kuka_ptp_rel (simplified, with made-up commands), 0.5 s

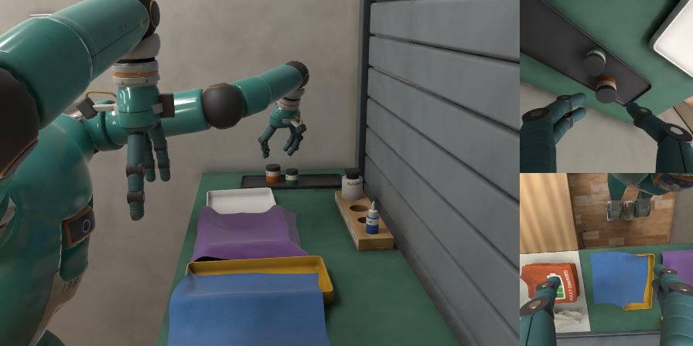R joints 152 83 -75 127 133 -101 -8, 327 -176 243, 0 0 -100, 0 100 0, 126, tips 0 -75 146, 12 74 147, -12 74 147. L joints 132 15 103 74 -117 -83 -30, 539 506 101, -19 32 -93, -86 -51 0, 57, tips 0 37 146, 12 -36 146, -12 -37 147. Torso joints 335. Base. Camera 484 -841 477, 0 95 -31, 100 -1 -3

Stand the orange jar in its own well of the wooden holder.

L: PTP_REL {A1 -2.60, A2 0.18, A3 1.07, A4 1.26, A5 2.25, A6 2.47, A7 -1.09}
L: GRIP(56.8)
